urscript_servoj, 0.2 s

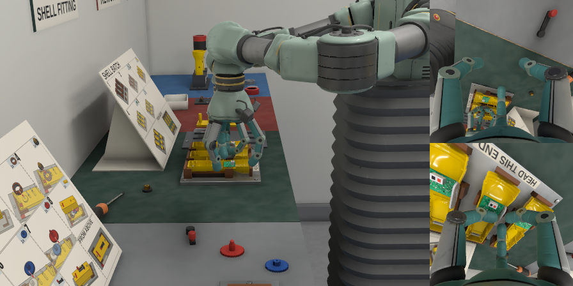R joints 72 10 -81 86 -143 111 128, 498 21 46, 0 5 -100, 0 100 5, 15, tips 0 -16 132, 13 8 132, -13 8 132. L joints 85 53 -86 106 -129 110 69, 480 287 127, 0 0 -100, 62 78 0, 70, tips 0 44 147, 38 -21 147, -37 -21 147. Torso joints 359. Base. Camera 457 1388 519, 5 -95 -31, -100 -4 -3
servoj([1.2588, 0.1784, -1.4202, 1.5058, -2.5005, 1.9310, 2.2352]) # right
rq_move(227) # right
set_thumb([0.000, -0.016, 0.132]) # right
set_index([0.013, 0.008, 0.132]) # right
set_middle([-0.013, 0.008, 0.132]) # right
servoj([1.4882, 0.9232, -1.5067, 1.8544, -2.2504, 1.9240, 1.2041]) # left
rq_move(129) # left
set_thumb([0.000, 0.044, 0.147]) # left
set_index([0.038, -0.021, 0.147]) # left
set_middle([-0.037, -0.021, 0.147]) # left
set_torso([0.359])
set_base([0.000, 0.000, 0.0000])

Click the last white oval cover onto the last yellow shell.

servoj([1.2987, 0.2484, -1.4090, 1.5456, -2.4639, 1.9572, 2.1931]) # right
set_thumb([0.000, -0.017, 0.132]) # right
set_middle([-0.013, 0.009, 0.133]) # right
servoj([1.4885, 0.9226, -1.5068, 1.8552, -2.2508, 1.9246, 1.2051]) # left
set_index([0.037, -0.021, 0.147]) # left
set_middle([-0.038, -0.021, 0.147]) # left
